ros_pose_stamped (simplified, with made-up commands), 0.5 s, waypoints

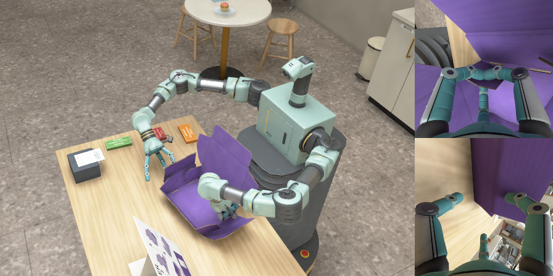R 544 -167 879, -6 82 -57, 42 54 73, 108, tips 0 -50 147, 43 26 147, -73 42 145. L 411 128 854, -45 -3 -89, 75 53 -40, 0, tips 0 6 132, 5 -2 132, -10 -6 132. Base. Camera 1046 907 2127, -41 -62 -67, -85 52 4
right_pose: {position: {x: 0.5441, y: -0.1670, z: 0.8789}, orientation: {x: -0.176, y: -0.868, z: -0.447, w: 0.122}}
right_gripper: {position: 0.1076}
right_thumb: {thumb_x: 0.0000, thumb_y: -0.0504, thumb_z: 0.1467}
right_index: {index_x: 0.0435, index_y: 0.0259, index_z: 0.1466}
right_middle: {middle_x: -0.0732, middle_y: 0.0420, middle_z: 0.1454}
left_pose: {position: {x: 0.4110, y: 0.1275, z: 0.8538}, orientation: {x: -0.471, y: -0.851, z: 0.125, w: 0.195}}
left_gripper: {position: 0.0000}
left_thumb: {thumb_x: 0.0000, thumb_y: 0.0061, thumb_z: 0.1316}
left_index: {index_x: 0.0052, index_y: -0.0025, index_z: 0.1316}
left_middle: {middle_x: -0.0102, middle_y: -0.0064, middle_z: 0.1318}
base: {forward: 0.0000, left: 0.0000, turn_left: 0.000}

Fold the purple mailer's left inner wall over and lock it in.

right_pose: {position: {x: 0.5281, y: -0.1289, z: 0.8749}, orientation: {x: -0.171, y: -0.870, z: -0.440, w: 0.146}}
right_gripper: {position: 0.1085}
right_thumb: {thumb_x: 0.0000, thumb_y: -0.0507, thumb_z: 0.1462}
right_index: {index_x: 0.0441, index_y: 0.0264, index_z: 0.1462}
right_middle: {middle_x: -0.0733, middle_y: 0.0417, middle_z: 0.1461}
left_pose: {position: {x: 0.4174, y: 0.1293, z: 0.8429}, orientation: {x: -0.461, y: -0.828, z: 0.168, w: 0.272}}
left_gripper: {position: 0.0143}
left_thumb: {thumb_x: 0.0000, thumb_y: -0.0103, thumb_z: 0.1160}
left_index: {index_x: -0.0174, index_y: 0.0098, index_z: 0.1069}
left_middle: {middle_x: 0.0143, middle_y: 0.0077, middle_z: 0.1073}
base: {forward: 0.0000, left: 0.0001, turn_left: 0.000}
